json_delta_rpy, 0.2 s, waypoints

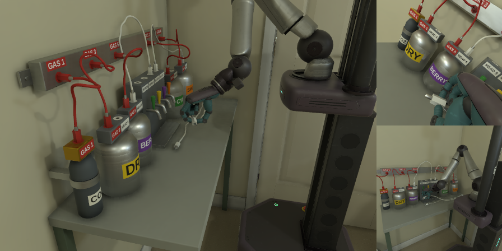R 437 261 129, 17 16 -97, 91 36 22, 4, tips 18 34 106, 18 60 107, 6 46 63, -10 43 56, -22 42 51. Base. Camera 250 1084 508, 22 -88 -41, -97 -24 0

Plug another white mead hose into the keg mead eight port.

{"arm": {"position": {"x": -7.7, "y": 39.6, "z": 52.6}, "rotation": {"roll": -6.7, "pitch": -9.1, "yaw": 9.1}, "grip": 0.00, "thumb": {"thumb_x": 0.9, "thumb_y": 9.7, "thumb_z": -5.0}, "index": {"index_x": 1.4, "index_y": -8.8, "index_z": -4.2}, "middle": {"middle_x": 0.0, "middle_y": 0.1, "middle_z": 0.0}, "ring": {"ring_x": -0.1, "ring_y": 0.3, "ring_z": -0.2}, "little": {"little_x": 0.4, "little_y": 0.0, "little_z": 0.0}}, "base": {"forward": 0.0, "left": -0.1, "turn_left": 0.0}}
